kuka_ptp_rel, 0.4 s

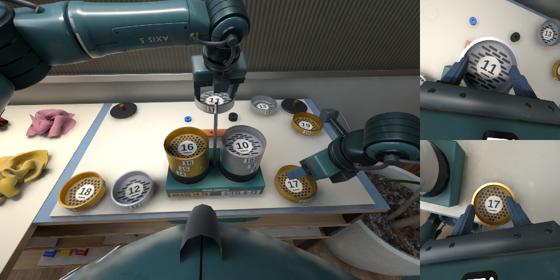R joints 89 80 -99 141 -113 66 41, 357 -247 95, 35 16 -92, 41 -91 0, 60. L joints 103 8 -92 88 -103 89 87, 517 -29 218, 44 5 -90, 12 -99 1, 78. Torso joints 313. Base. Head -2 47. Camera 109 -3 480, 68 -2 -73, -3 -100 0

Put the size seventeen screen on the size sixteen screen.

R: PTP_REL {A1 -1.08, A2 0.61, A3 -0.70, A4 -0.10, A5 -1.42, A6 -1.09, A7 -0.28}
L: PTP_REL {A1 2.32, A2 -10.66, A3 2.36, A4 0.39, A5 2.83, A6 5.88, A7 12.29}
L: GRIP(81.4)
